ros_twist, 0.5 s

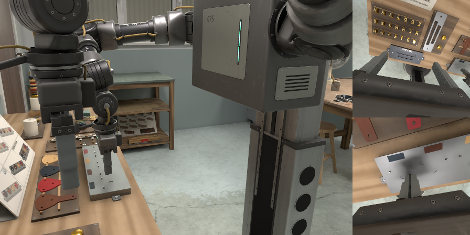R 420 -153 45, 0 0 -100, -4 -100 0, 3. L 535 249 272, 0 0 -100, 0 -100 0, 110. Base. Camera 539 655 450, -38 -88 -29, -92 39 1

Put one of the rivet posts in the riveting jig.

right_twist: {linear: {x: -0.009, y: 0.039, z: -0.005}, angular: {x: 0.01, y: 0.00, z: 0.00}}
right_gripper: {position: 0.000}
left_twist: {linear: {x: 0.000, y: 0.000, z: 0.000}, angular: {x: 0.00, y: 0.00, z: 0.00}}
left_gripper: {position: 0.110}
cmd_vel: {linear: {x: 0.000, y: 0.000}, angular: {z: 0.000}}
